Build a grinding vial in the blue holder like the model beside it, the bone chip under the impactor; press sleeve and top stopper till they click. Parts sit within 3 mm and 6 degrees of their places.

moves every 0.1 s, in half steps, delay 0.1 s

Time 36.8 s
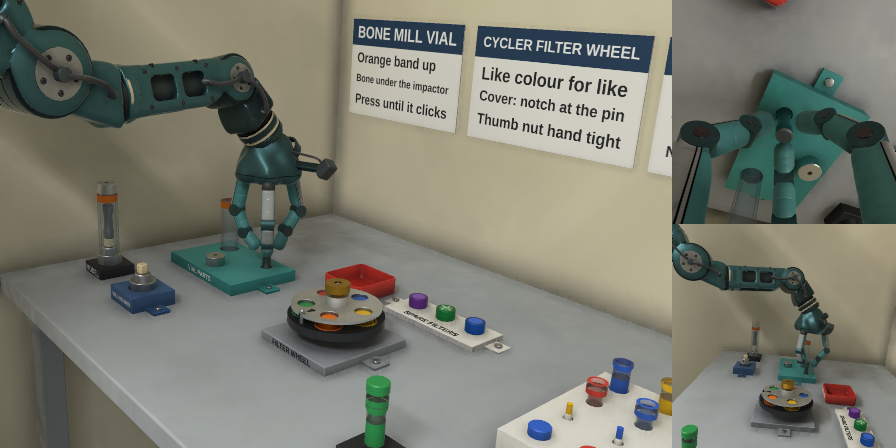C516 R477579503500600500418500442020t500482652i516510652m483510652e422515441

Rt500505500i496498500m504498500
Rt500505500i496498500m504498500
Rt500505500i496497500m504497500
R500498500t500502499i497498499m503498499
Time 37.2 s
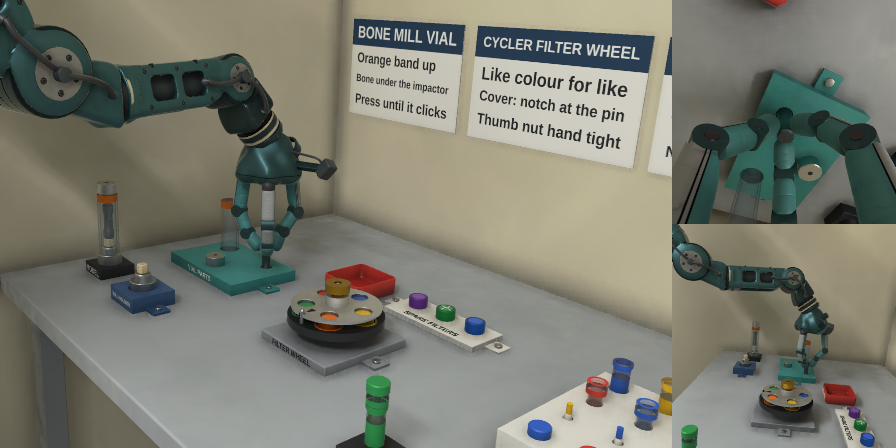C516 R477579503500600500418500442012t500487653i513508653m487508653e422515441

R499484498t500506496i491495495m509495495
R498466497t500511493i485491490m515491490
R490448493t500513493i484491489m516491489
R475438483
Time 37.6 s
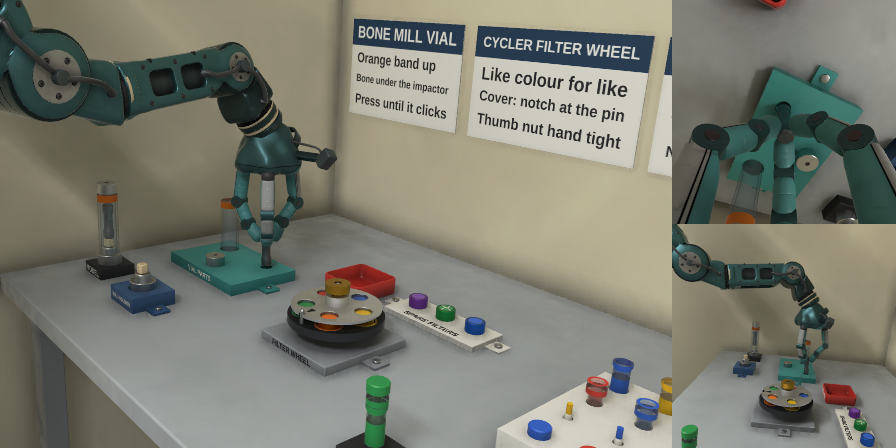C516 R477573503500600500418500442009t500488652i512507652m488507652e422516440

R458446469
R441462457t500511494i485491491m515491491
R427482447498498501500
R417494441
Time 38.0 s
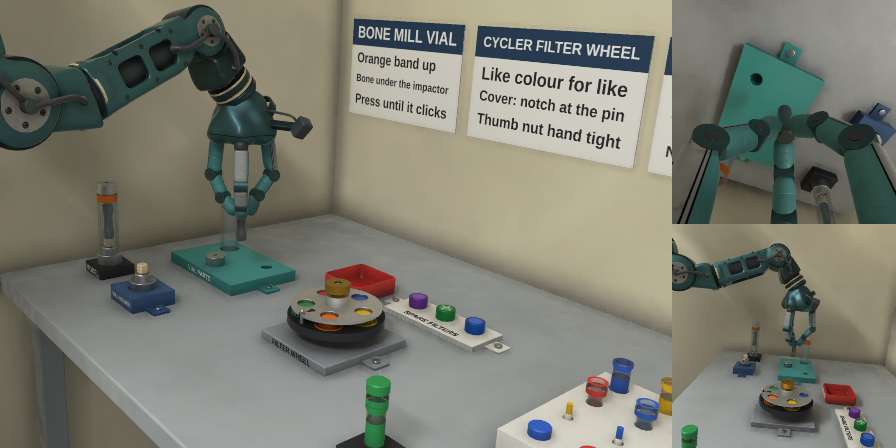C516 R467563495501600501418501442009t500489652i512507652m488507652e416522435

R415500438498498501500
R416502440498496501500
R423502445
R433502452
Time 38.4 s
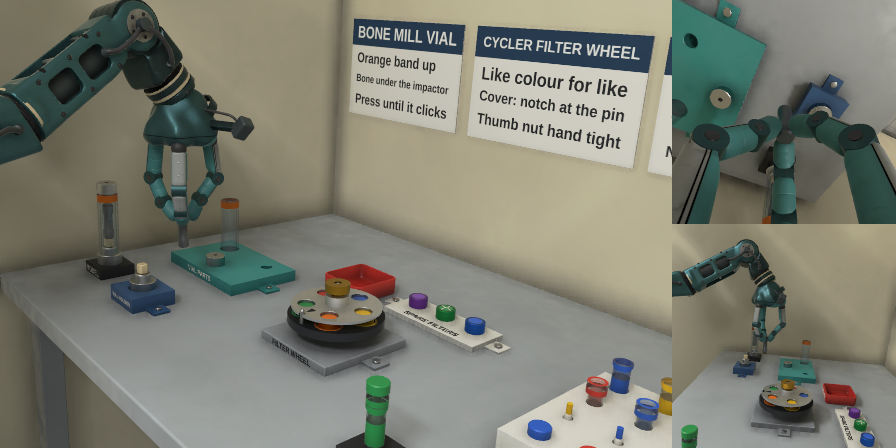C516 R449563482501600500420501440009t500489652i512507652m488507652e404532422

R451502464
R468502476
R486500491
R496500498
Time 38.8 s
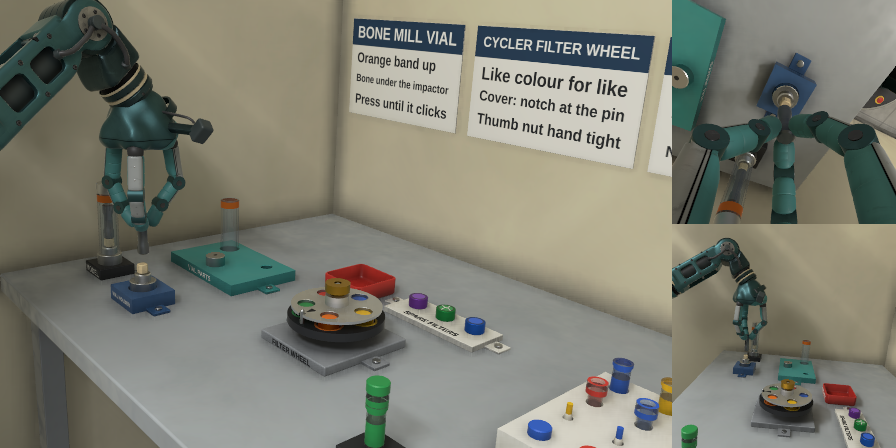C516 R439563475501600500420500440009t500489652i512507652m488507652e397535414

hold
hold
R500502500500498503500
R503506500
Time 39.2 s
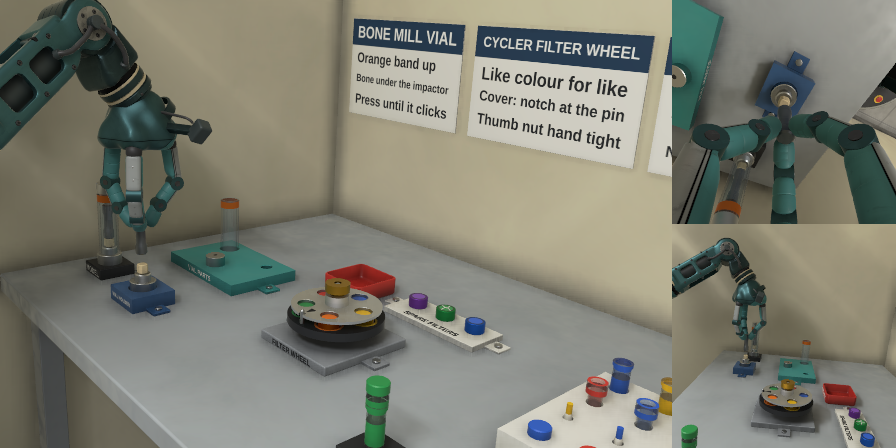C516 R439563475500600500420500440009t500489652i512507652m488507652e397535413

R503510500500500503500
R501510502
R501510502498500501500
R500510500
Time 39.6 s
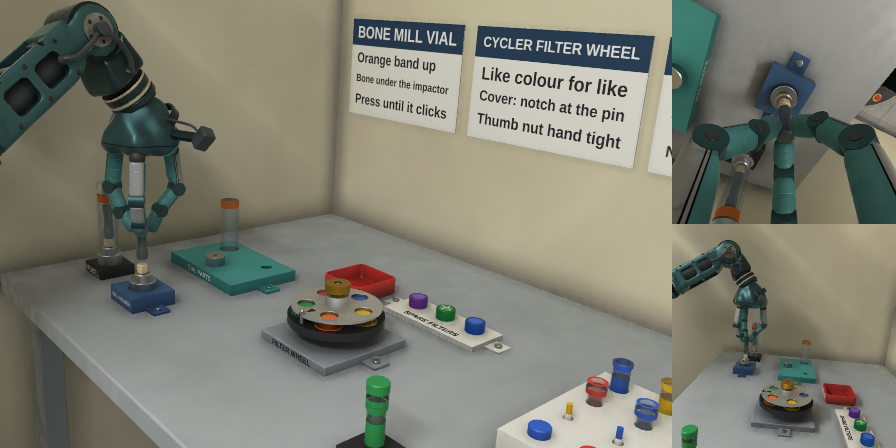C516 R440565476498600499420498440009t500489652i512507652m488507652e397535413

R500508500
R499506498t500508496i488493494m512493494
Rt500503499i496498498m504498498
Rt500499500i501500500m499500500
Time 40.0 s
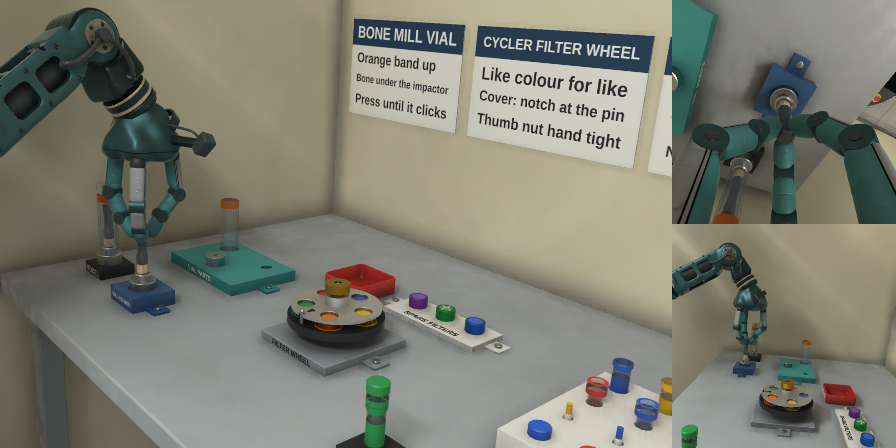C516 R440567475498600499420498440009t500488652i512507652m488507652e397535413

Rt500499500i501501500
Rt500498500i501501500m499501500
Rt500498500i502501500m498501500
Rt500493500i505503500m495503500
Rm495503500
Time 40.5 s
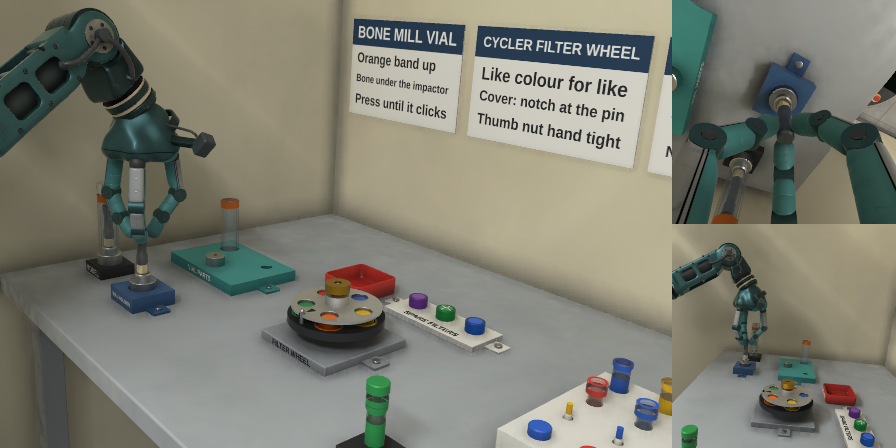C516 R439567475498600499420497440014t500486652i514508652m486508652e397535413

Rt500495500i503502500m497502500
hold
hold
Rt500499500
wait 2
R500484500t500494500i505503500m495503500
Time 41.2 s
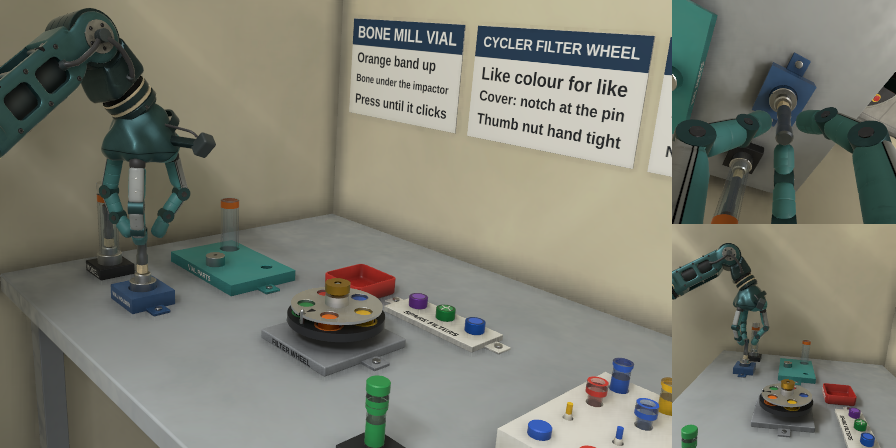C516 R439567475498600499420498440025t500479652i518510652m482510652e397535413

R500470503t500493500i506504500m494504500
R505462514
R512462526
R520474545500502500500
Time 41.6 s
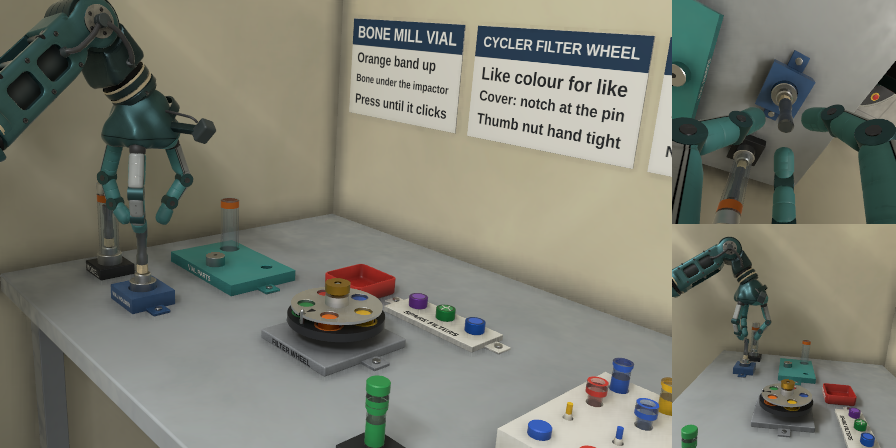C516 R440562476498600499420498440037t500473652i523513652m477513652e398535416

R531490562
R538498579502502499500
R541500589
R544500594500502497500
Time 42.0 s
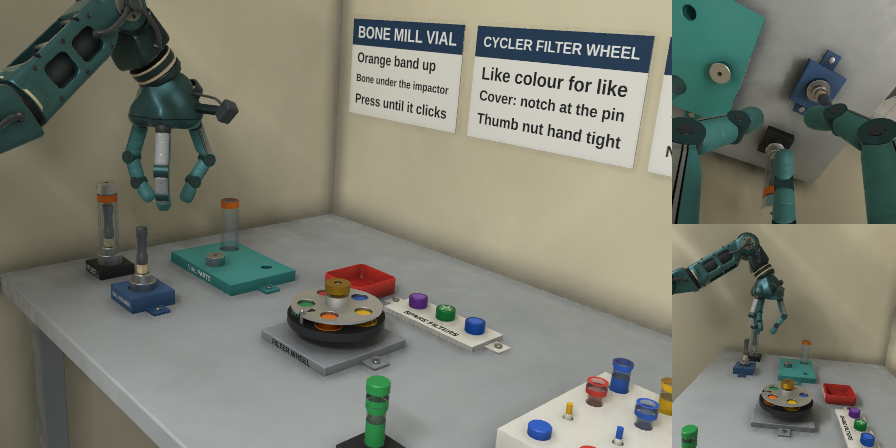C516 R446558489498600499420498441039t500472652i524514652m476514652e405529428

R545500596500504497500
R542500591503504498500
R539500583
R532508568
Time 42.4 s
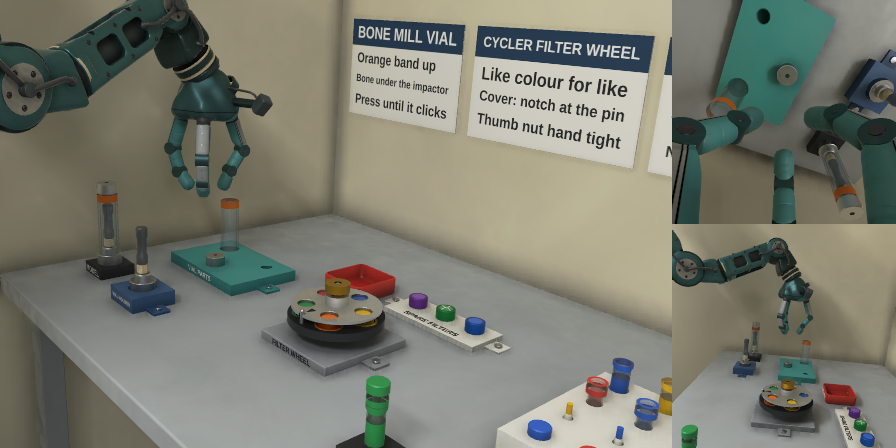C516 R455558510499600499418498442039t500472652i524514652m476514652e412518444

R525520554
R515536534
R506544515502502499500
R502548503
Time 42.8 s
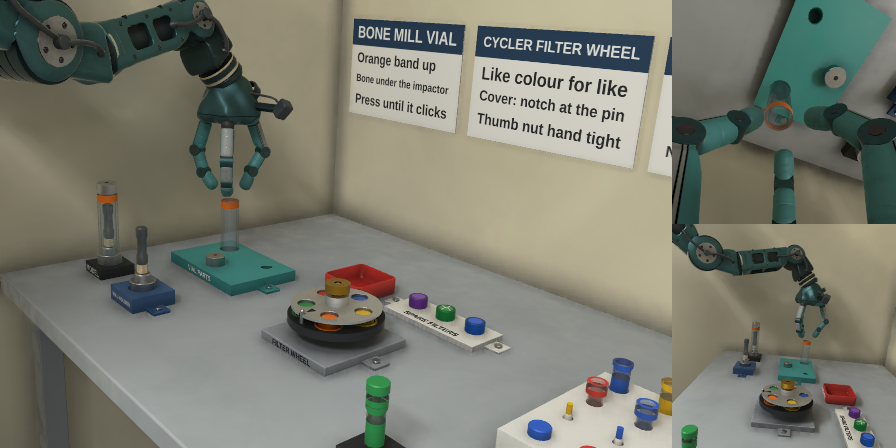C516 R461562521499600499418499443039t500472652i524514652m476514652e417508453

R501546502
R500538500
R500526500
R499514498
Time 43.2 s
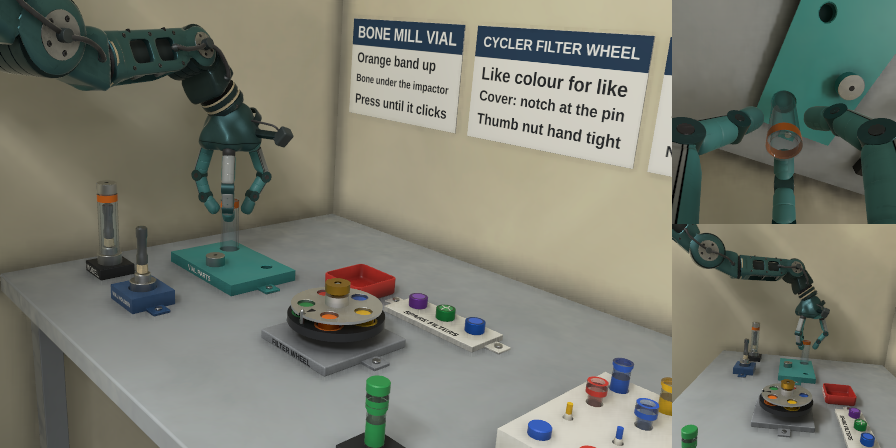C516 R461572522499600500418499443039t500472652i524514652m476514652e417506454

hold
hold
hold
R500502500t500504500i496498500m504498500
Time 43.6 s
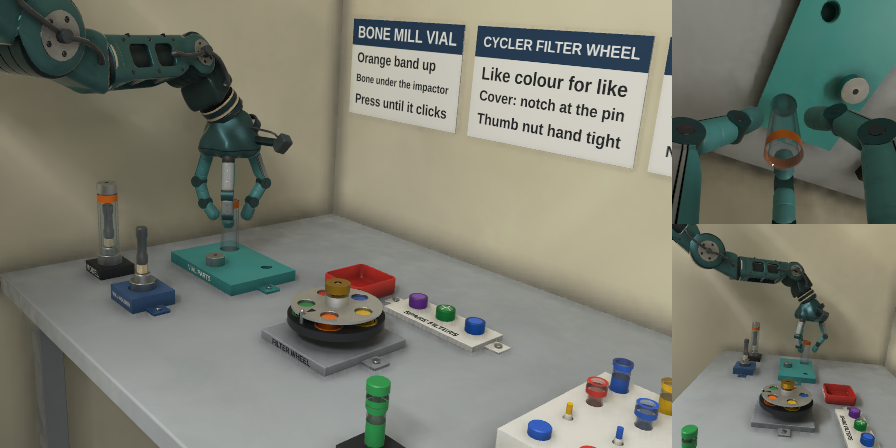C516 R461574522500600500418500443039t500472652i524514652m476514652e417507454

hold
R501502502t500504500i496498500m504498500
Rt500504500i496498500m504498500
Rt500504500i496498500m504498500
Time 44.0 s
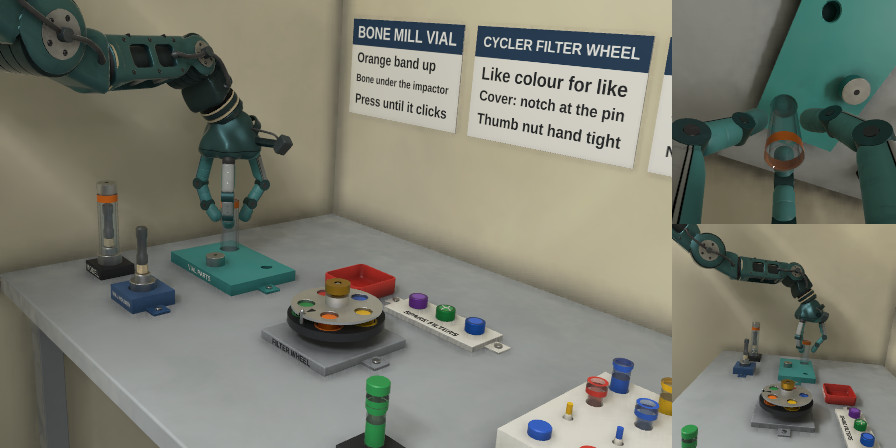C516 R461574522500600500418499443031t500476652i521512652m479512652e417506454

Rt500504500i496498500m504498500
Rt500504500i496498500m504498500
R500496500t500505498i492495496m508495496
R500482500t500519490i475485484m525486484
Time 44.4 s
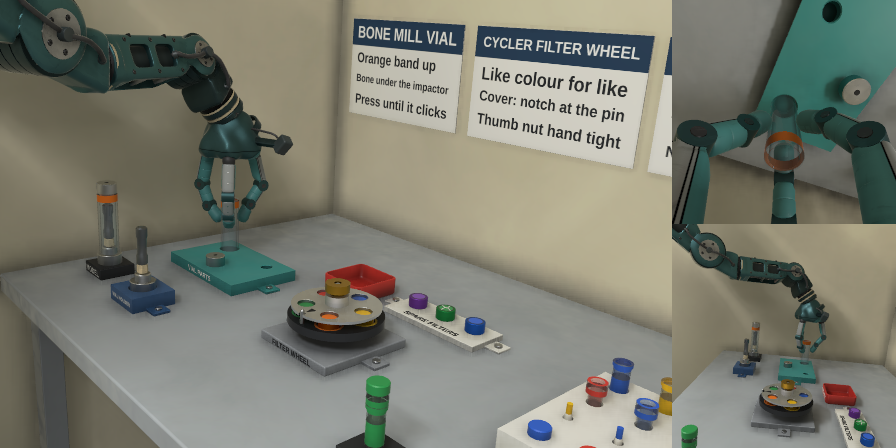C516 R461574522500600500418500443024t500479653i518510653m482510653e417506454

R500464497t500531480i462478467m538478467
R495438489t500534476i459476461m541476462
R491418477i460477462m540477463
R482412461i460477463
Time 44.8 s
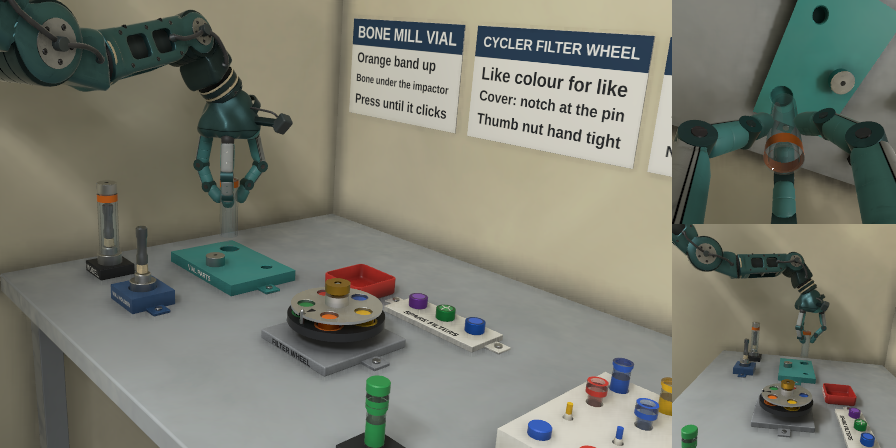C516 R461564521500600500418500443020t500482651i516509651m484509651e416509452

R474416445500502500500t500532478
R465436429
R461460420498502501500
R458482412
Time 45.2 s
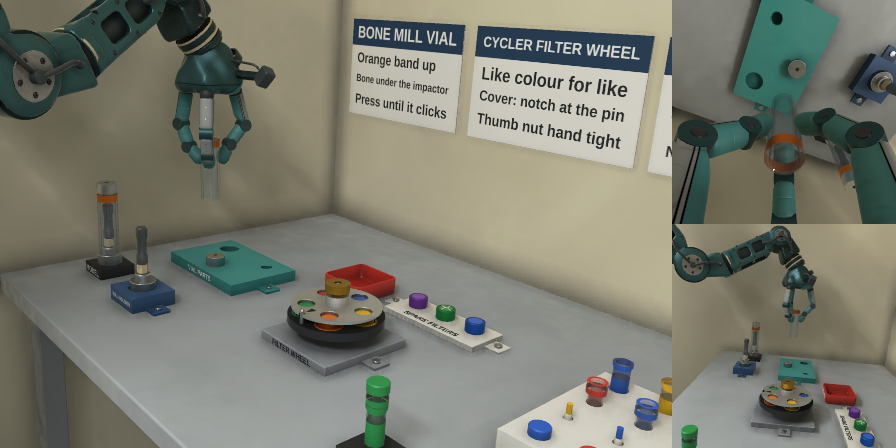C516 R454548508500600501417501444020t500482651i516509651m484509651e413517445

R458496409498502501500
R459502411498504501500
R460502415
R464500424496502501500
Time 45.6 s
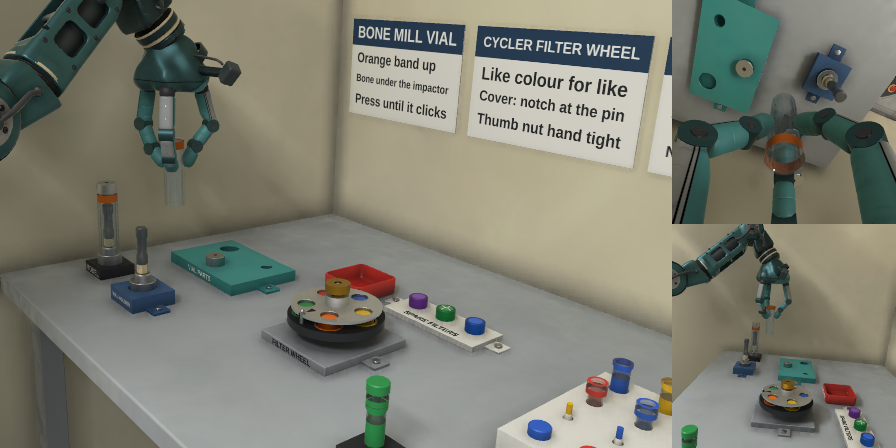C516 R446547489500600501416501446020t500482651i516509651m484509651e406527432

R470500435
R479502454498502501500
R486502471
R495502486
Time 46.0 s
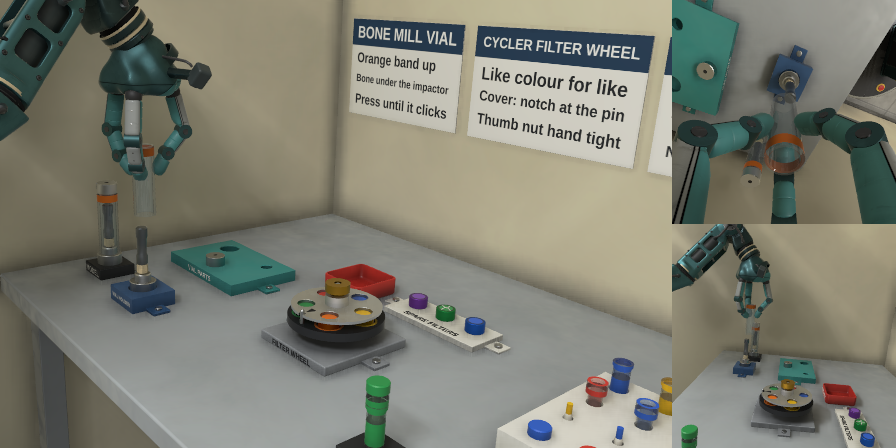C516 R440547476500600501415500447020t500482651i516509651m484509651e402532423

hold
R500500500
hold
hold
R500502500
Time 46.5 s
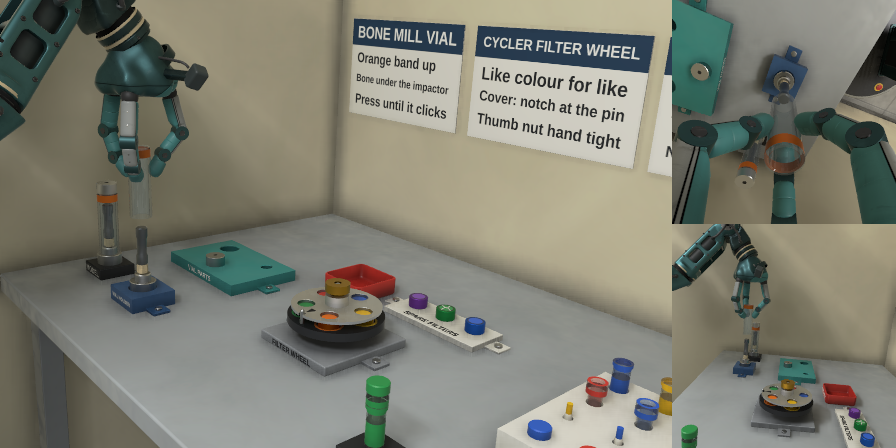C516 R439547475500600500415500447020t500482651i516509651m484509651e401532422

R500506500
R500514500
R500520500
R499532498
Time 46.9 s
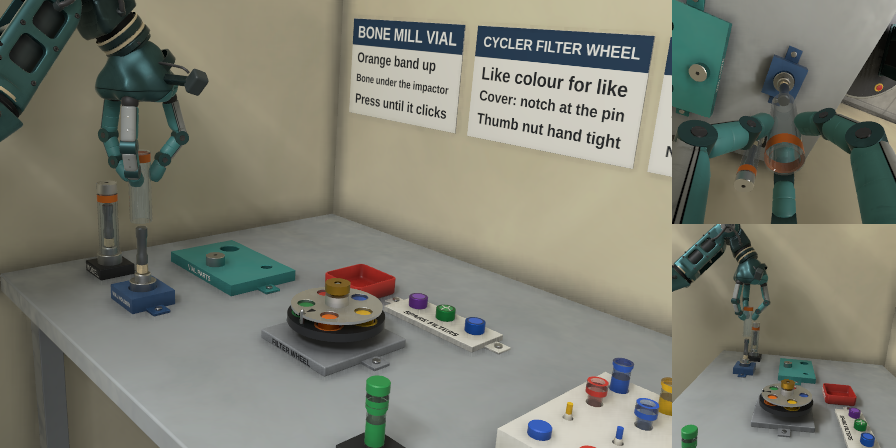C516 R439549475500600500415500447020t500482651i516509651m484509651e401533421

R499542498
R500550500
R500552500
R500546500
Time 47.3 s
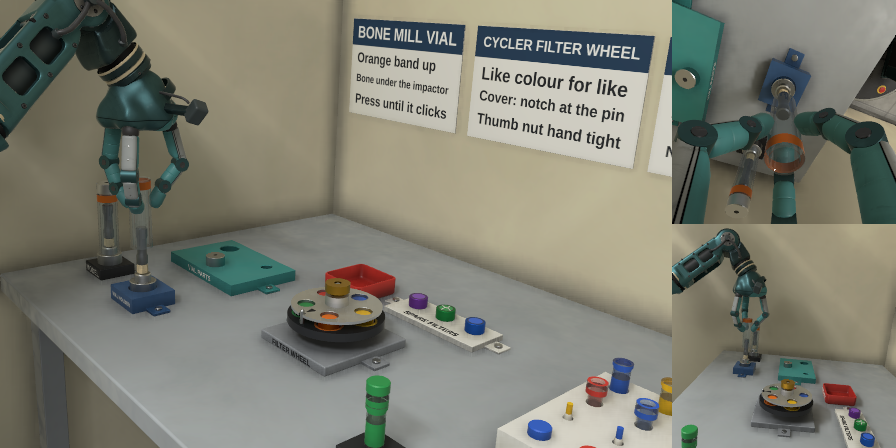C516 R439559475500600500415500447020t500482651i516509651m484509651e398534417

R500538500
R500530500
R500522500
R500518500
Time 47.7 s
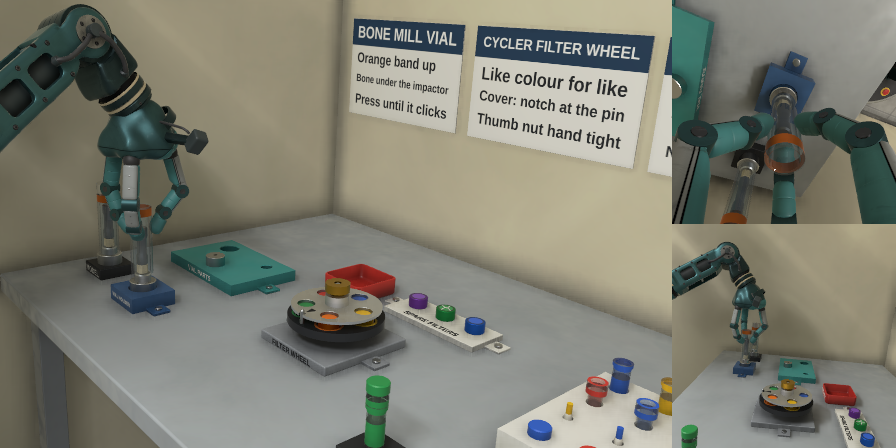C516 R439566475500600500415500447020t500482651i516509651m484509651e396536413

R500520500
R500522500
R499526498
R499532498
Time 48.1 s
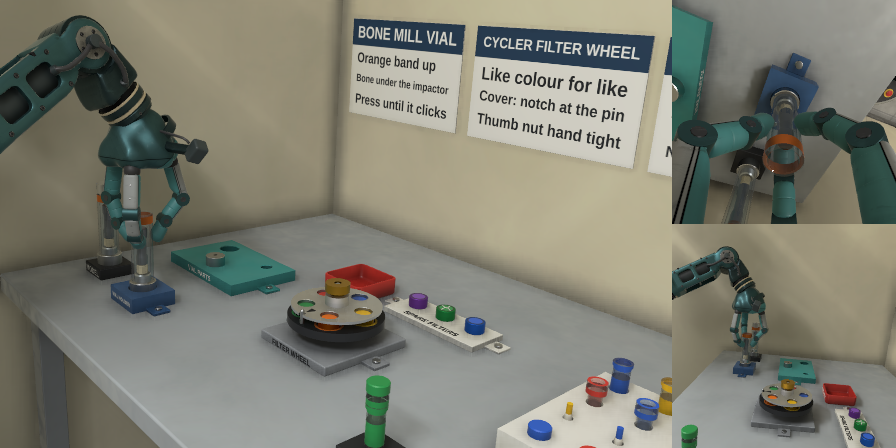C516 R439569475500600501415501447019t500482650i516509651m484509651e396536412

R499536498
R499536498
R499532498
R499522498
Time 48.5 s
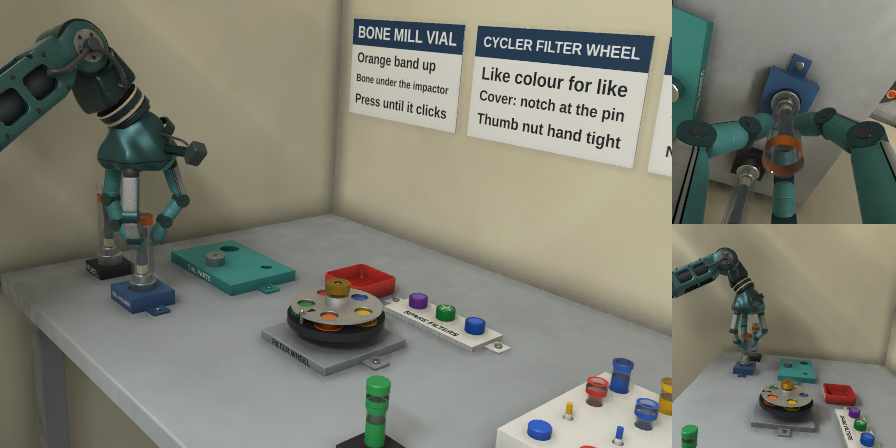C516 R439569475501600502415502447019t500482650i516509650m484509650e395536411

R499512498
R500504500
R500498500
R499494498
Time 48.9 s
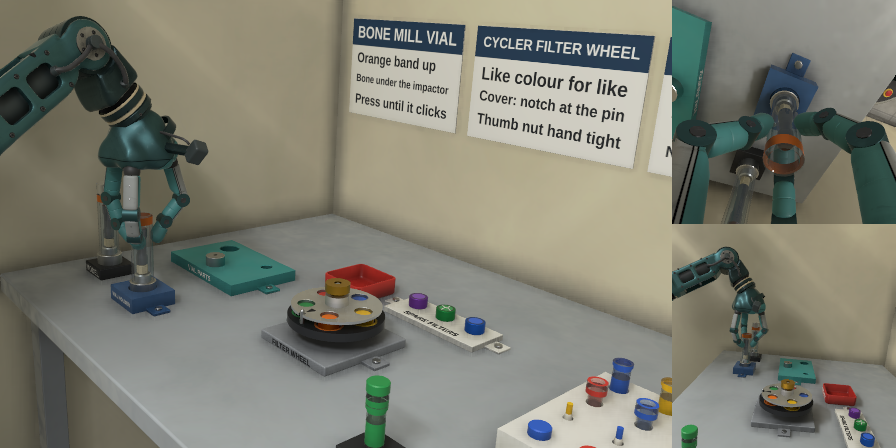C516 R439569475500600500415500447019t500482650i516509651m484509650e396536412

R499490498
hold
hold
hold
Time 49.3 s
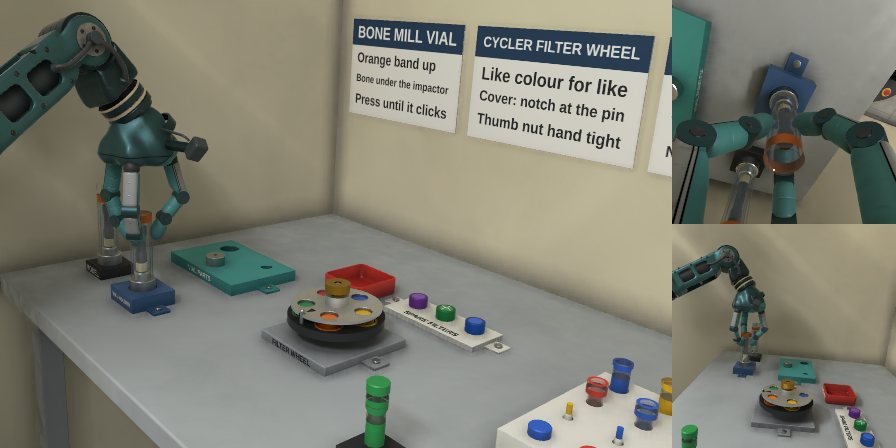C516 R439568475500600500415500447020t500482650i516509651m484509651e396536412

hold
R501500502
R500502500
R500504500
Rt500525485i467481475m532481475
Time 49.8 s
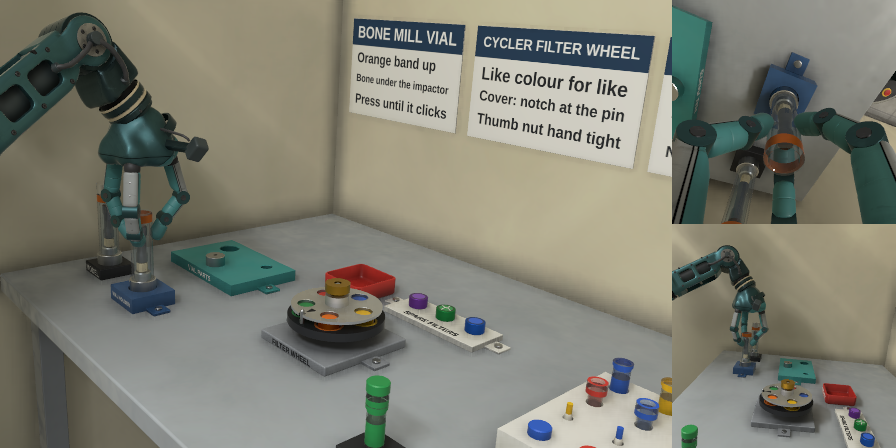C516 R439568475500600500415500447020t500482650i516509651m484509651e396536412

Rt500509496i487493494m513493494
R499500498t500499500i500500501m500500501
Rt500499500i501500500m499500500
Rt500499499i501501499m499501499
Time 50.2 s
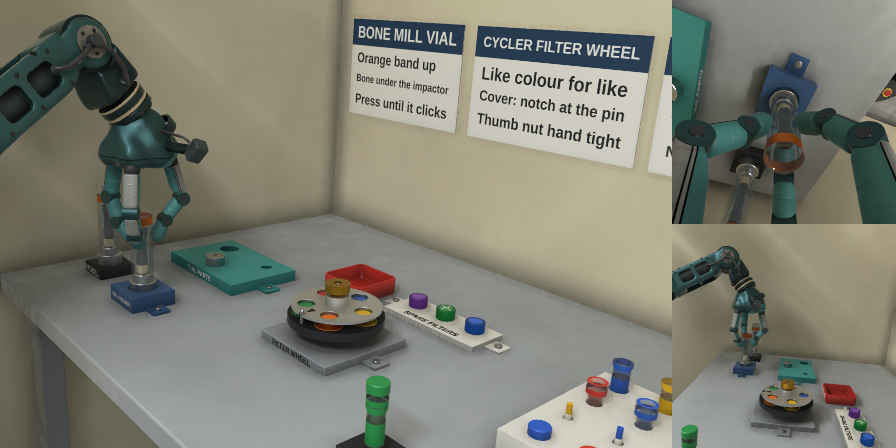C516 R439569475500600500415500447022t500480651i517510652m483510652e396536412

Rt500499499i501501499m499501499
Rt500496500i505503500m496503500
R500500500t500493501i506503500m494504500
Rt500494502i505503501m495503501
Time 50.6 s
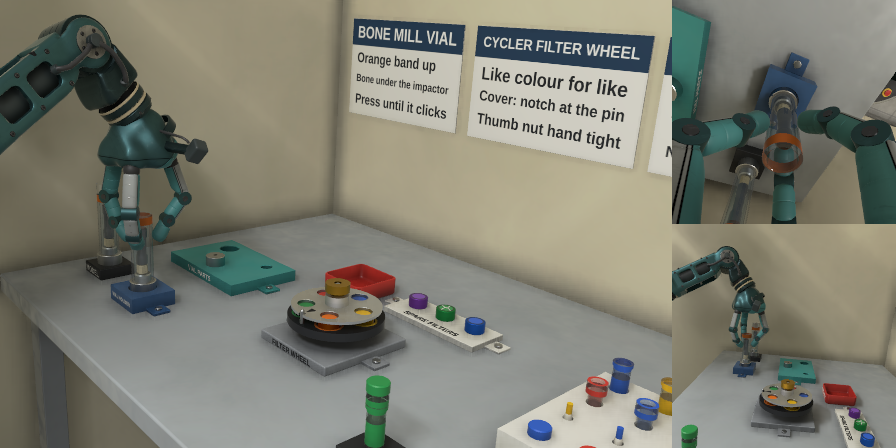C516 R439569475500600500415500447030t500477651i520512652m480512651e396536412

Rt500497502
Rt500499501
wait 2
R500484500
R500466500
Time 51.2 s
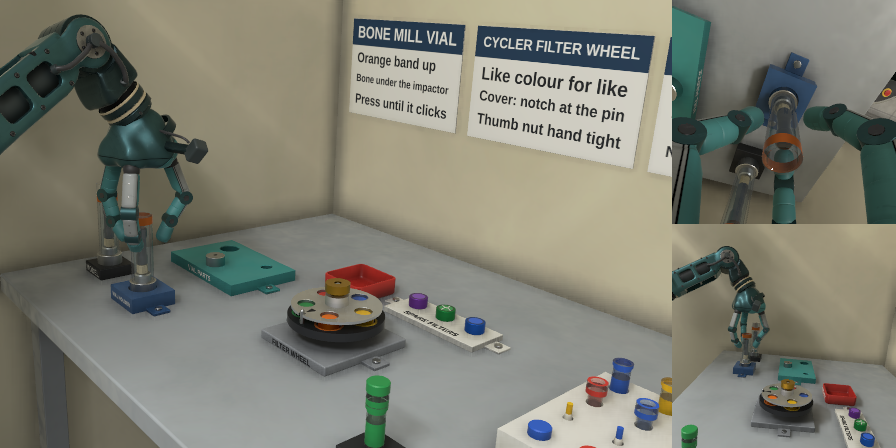C516 R439568475500600500415500447039t500472652i524514652m476514652e396536412

R502448503
R507438510
R517448527
R529464543
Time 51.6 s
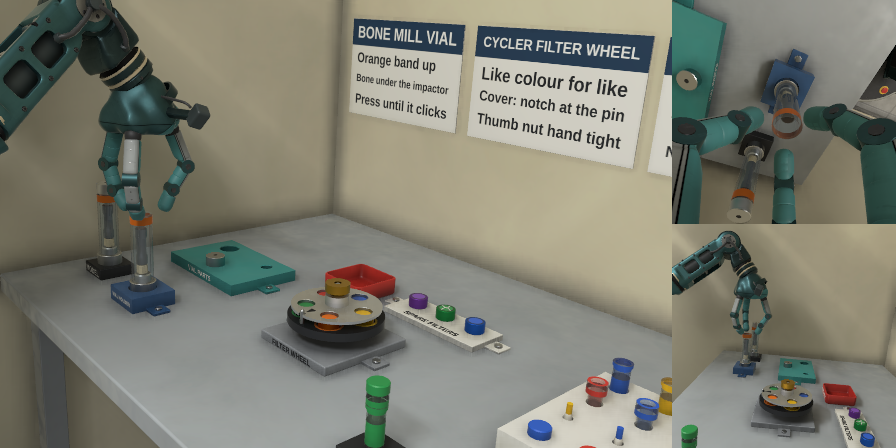C516 R440557477500600500415500447039t500472652i524514652m476514652e398534416

R541482559
R548498569
R552520574500502500500
R550540572
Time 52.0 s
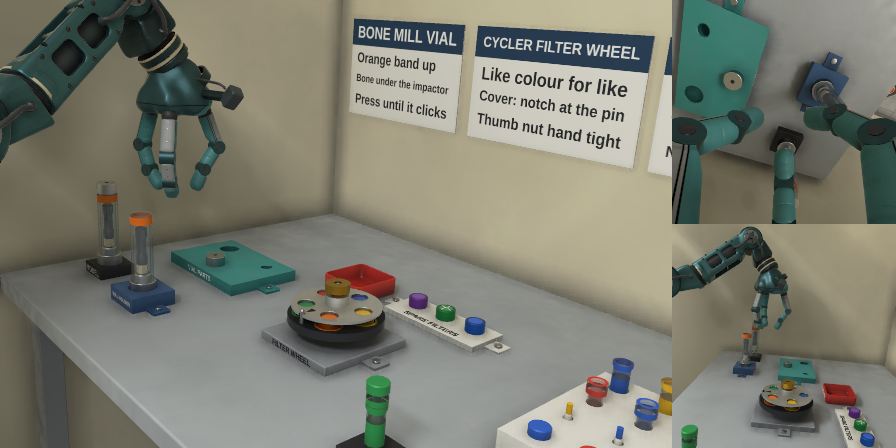C516 R449554490500600500415499447039t500472652i524514652m476514652e405529429

R543564562
R534584550
R521594532
R509592516
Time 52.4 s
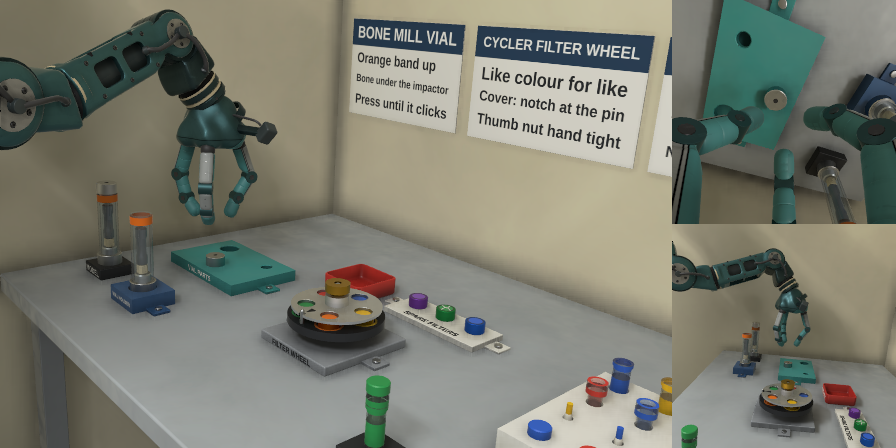C516 R458569502499600499415499448039t500472652i524514652m476514652e411523437

R502574503
R499552498
R499528498
hold
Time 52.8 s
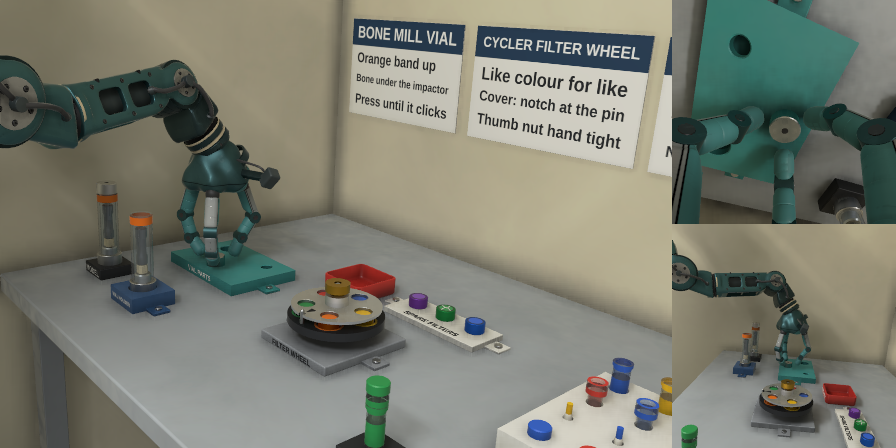C516 R459583503499600499415499448039t500472652i524514652m476514652e411523437

hold
hold
R499502498t500505500i496498500m504498500
hold
R500502500t500505500i496498500m504498500
